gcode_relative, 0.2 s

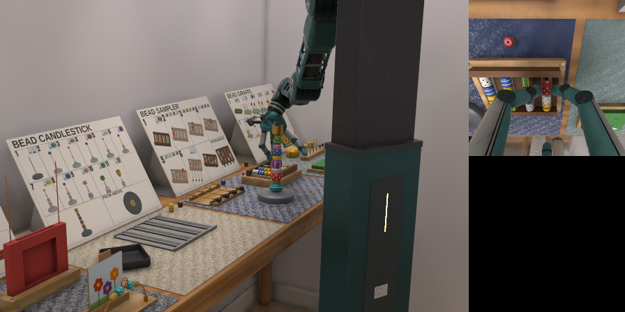R 507 -148 72, -6 -3 -100, -1 -100 4, 83, tips 0 -18 152, 15 8 153, -100 58 134. Base. Camera -1206 1094 560, 83 -52 -23, -53 -85 1

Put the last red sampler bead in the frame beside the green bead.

G91 G1 X-0.6 Y0.2 Z-10.3 A0.0 B0.0 C0.0 S68.5
